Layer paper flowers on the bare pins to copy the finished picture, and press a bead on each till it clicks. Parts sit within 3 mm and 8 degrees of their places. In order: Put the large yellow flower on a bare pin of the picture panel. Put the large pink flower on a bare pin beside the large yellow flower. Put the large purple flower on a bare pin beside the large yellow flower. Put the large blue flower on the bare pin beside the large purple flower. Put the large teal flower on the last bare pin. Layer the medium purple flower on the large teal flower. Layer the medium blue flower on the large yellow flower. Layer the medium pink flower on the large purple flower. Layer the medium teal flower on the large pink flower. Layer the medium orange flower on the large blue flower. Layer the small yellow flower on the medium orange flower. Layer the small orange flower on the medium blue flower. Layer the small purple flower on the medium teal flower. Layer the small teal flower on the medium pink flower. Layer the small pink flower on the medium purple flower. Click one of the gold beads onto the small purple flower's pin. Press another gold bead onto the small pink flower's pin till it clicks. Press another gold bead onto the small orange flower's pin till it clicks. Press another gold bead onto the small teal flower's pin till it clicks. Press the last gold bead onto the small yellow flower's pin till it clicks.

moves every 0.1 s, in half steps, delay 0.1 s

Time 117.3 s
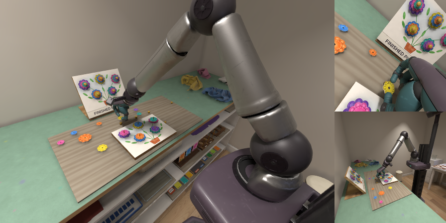C534 R455618398499600500429500570012t518528607i517565608m506545563r490542556l478542551e521497343

R601498433500512500500
R594498439500512500500
R577502453
R556504467500506500500
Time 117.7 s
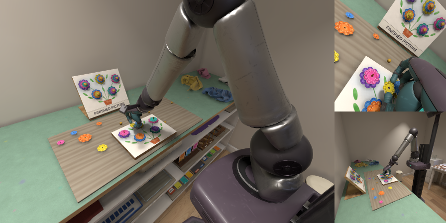C534 R472618386500600500434500575012t517528607i517565608m506545563r490543556l478542551e516494320

R532510481
R515512491
R506512496
hold
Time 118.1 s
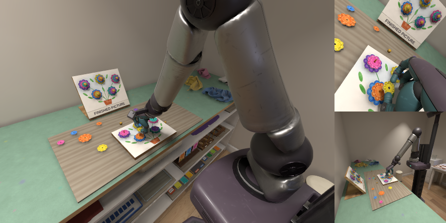C534 R477619383499600500435500576012t517528607i517565608m506545563r490543556l478542551e514496316

R503502499
hold
hold
R501508503
R500514504
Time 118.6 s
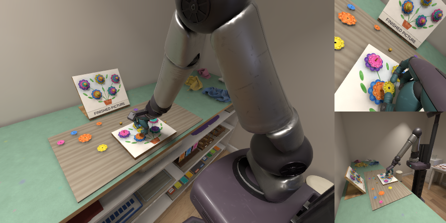C534 R477620383500600500435500576012t517528607i517565608m506545563r490543556l478542551e513496316

R500516504
R502514501
R503510499
R503510499
